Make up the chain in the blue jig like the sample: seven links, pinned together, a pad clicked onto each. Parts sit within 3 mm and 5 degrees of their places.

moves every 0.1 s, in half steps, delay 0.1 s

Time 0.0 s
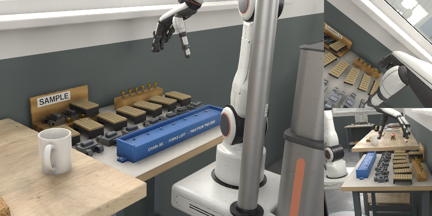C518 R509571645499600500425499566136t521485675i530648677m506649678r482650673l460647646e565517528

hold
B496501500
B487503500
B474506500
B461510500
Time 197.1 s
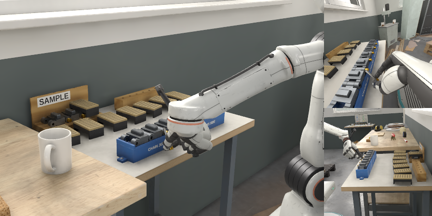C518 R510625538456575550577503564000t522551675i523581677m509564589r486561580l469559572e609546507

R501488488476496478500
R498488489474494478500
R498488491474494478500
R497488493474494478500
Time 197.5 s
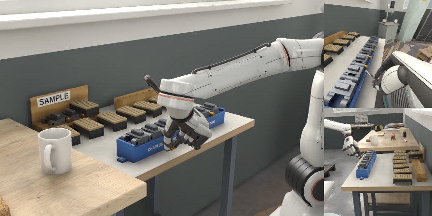C518 R510623534468589532574503567000t522551675i523581677m509564589r486561580l469559572e608546507

R495488493474494478500
R493488494475494476500
R493488496475494476500
R492490498474494478500
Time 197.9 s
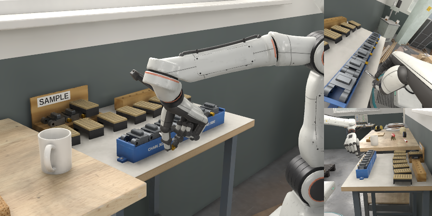C518 R509621531483598512572504570000t522551675i523581677m509564589r486561580l469559572e603546506

R492490498476494480500
R490490498476494480500
R490492500478496481500
R491494502480496481500
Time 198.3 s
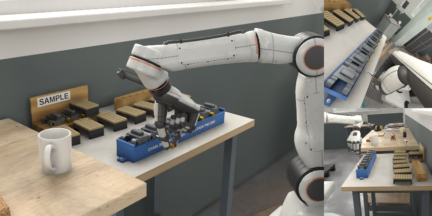C518 R508619530501600491569506572000t522551675i523581677m509564589r486561580l469559572e591547507

R492494500481496484500
R491494502485496486500
R493496503486496489500
R498498502492498492500
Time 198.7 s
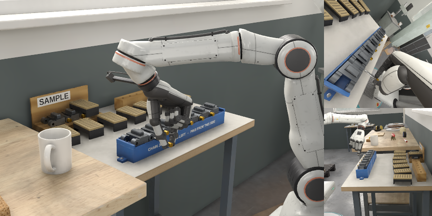C518 R506618529512597478568508573000t522551675i523581677m509564589r486561580l469559572e582550508

hold
hold
hold
hold
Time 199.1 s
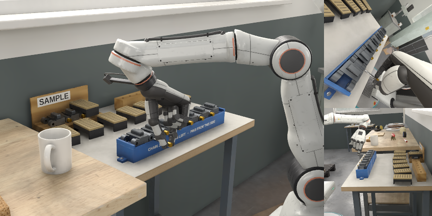C518 R506618529514596477568508573000t522551675i523581677m509564589r486561580l469559572e581550508

hold
R504498501
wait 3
R502498500502500502500
R502496502503502505500
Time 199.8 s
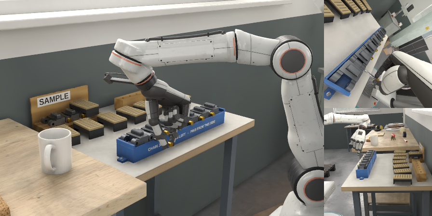C518 R506618529514596477568508573000t522551675i523581677m509564589r486561580l469559572e581550508

R499496504
R497498505
R497500505
R497498505
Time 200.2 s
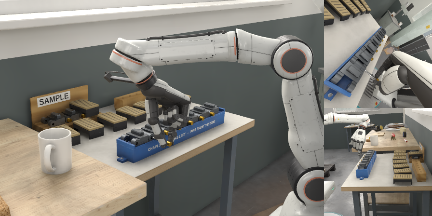C518 R505618530512597478568508572000t522551675i523581677m509564589r486561580l469559572e582550508

R497498505
R499498506
hold
hold
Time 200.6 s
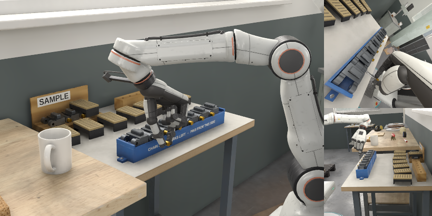C518 R504618531512597478568508572000t522551675i523581677m509564589r486561580l469559572e581550509

R502498500
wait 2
R498498502
R495498503502502500500
R492498507t502507498r499501499
R492498510500500500500
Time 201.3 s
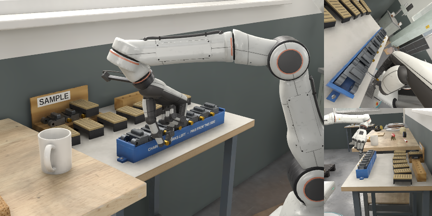C518 R503617531512597479569507572000t522551675i523581677m509564589r486561580l469559572e580550509

R489498514
R486498515
R484498515
R484498515
